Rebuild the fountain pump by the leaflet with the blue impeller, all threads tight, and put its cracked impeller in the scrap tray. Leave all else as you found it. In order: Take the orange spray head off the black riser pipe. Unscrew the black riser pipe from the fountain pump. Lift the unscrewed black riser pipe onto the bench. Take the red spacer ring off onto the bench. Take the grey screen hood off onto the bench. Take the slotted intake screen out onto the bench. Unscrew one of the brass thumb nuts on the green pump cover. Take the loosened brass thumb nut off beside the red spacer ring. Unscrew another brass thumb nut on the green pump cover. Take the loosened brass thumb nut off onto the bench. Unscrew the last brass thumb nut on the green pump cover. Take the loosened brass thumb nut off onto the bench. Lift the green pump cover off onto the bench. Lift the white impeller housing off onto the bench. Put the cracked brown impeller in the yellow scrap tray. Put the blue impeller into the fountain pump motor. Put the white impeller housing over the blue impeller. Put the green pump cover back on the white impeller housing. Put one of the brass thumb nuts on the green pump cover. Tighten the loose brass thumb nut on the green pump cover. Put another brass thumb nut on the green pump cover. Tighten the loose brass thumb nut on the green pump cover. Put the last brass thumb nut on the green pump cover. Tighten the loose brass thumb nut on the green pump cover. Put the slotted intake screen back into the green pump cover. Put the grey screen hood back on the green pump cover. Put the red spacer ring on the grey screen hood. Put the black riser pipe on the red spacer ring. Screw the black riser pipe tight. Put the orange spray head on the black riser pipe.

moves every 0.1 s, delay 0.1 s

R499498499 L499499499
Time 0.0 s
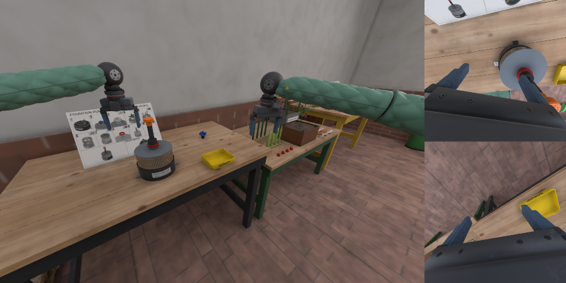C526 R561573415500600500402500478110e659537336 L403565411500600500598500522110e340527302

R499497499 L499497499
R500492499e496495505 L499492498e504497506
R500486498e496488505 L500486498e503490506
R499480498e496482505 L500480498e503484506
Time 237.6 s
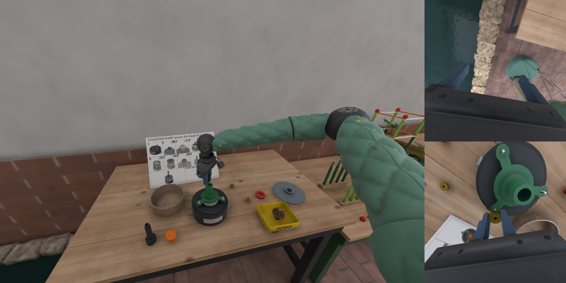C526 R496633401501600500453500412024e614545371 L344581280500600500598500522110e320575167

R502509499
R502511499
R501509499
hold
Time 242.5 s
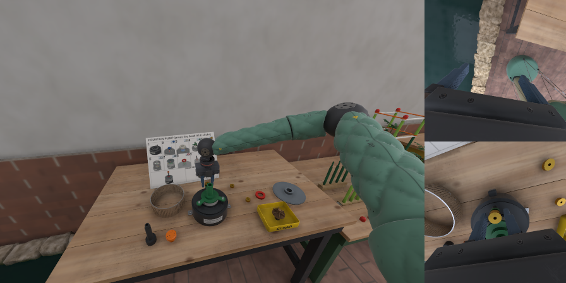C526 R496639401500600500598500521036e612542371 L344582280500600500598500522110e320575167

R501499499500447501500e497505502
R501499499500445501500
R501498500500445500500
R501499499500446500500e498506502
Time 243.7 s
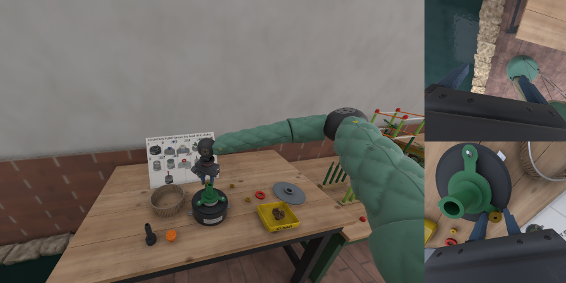C526 R496638401500600500410500543036e613546372 L344582280500600500598500522110e320575167

R501498499500446500500
R502499499500446500500e496504502
R501498500500446500500
R501498500500446500500
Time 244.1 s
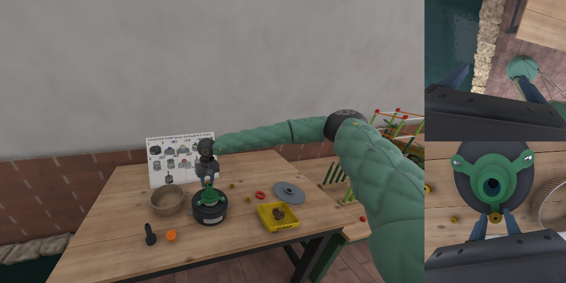C526 R496638401500600500407500462036e614547372 L344582280500600500598500522110e320576167

R501499499500459500500e497503502
R501499499500481500500
R501498499501495500500
hold
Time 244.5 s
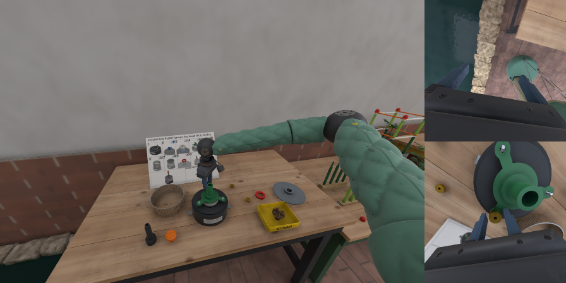C526 R496638401500600500452500412036e614548372 L344582280500600500598500522110e320575167

R501498500500501500464
R501499500
hold
hold
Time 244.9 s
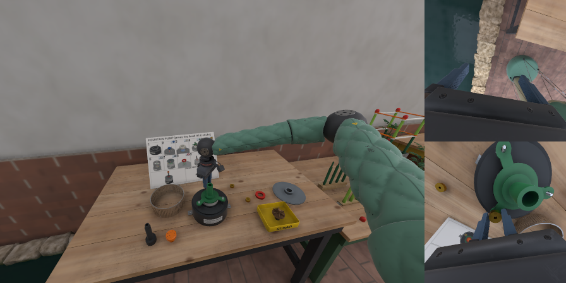C526 R496638401501600500453500412025e614548372 L344582280500600500598500522110e320575167

R501499499500512500500
R501499499500534500500
R501499499500549500500e495499502
R501499499500553500500
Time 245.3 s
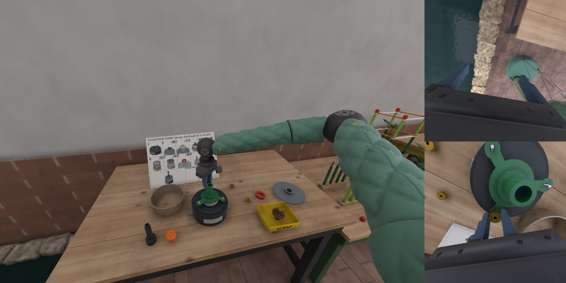C526 R496638401501600500440500420025e614548372 L344582280500600500598500522110e320575167

R501499499500554500500e495499502
R501499499500554500500
R501499499500553500500e495499502
R501499499501554500500
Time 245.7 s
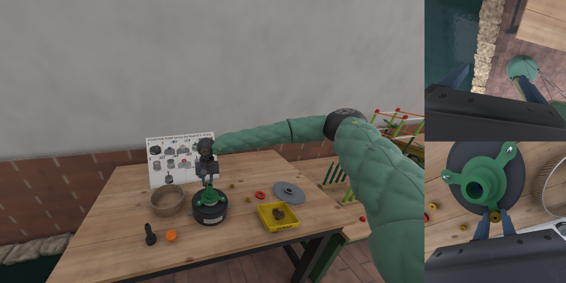C526 R496638401501600499401501489025e613547372 L344582280500600500598500522110e320575167

R501499499500555500500
R501499499500554500500e495499502
R501499499500553500500
R501499499500554500500e494498502
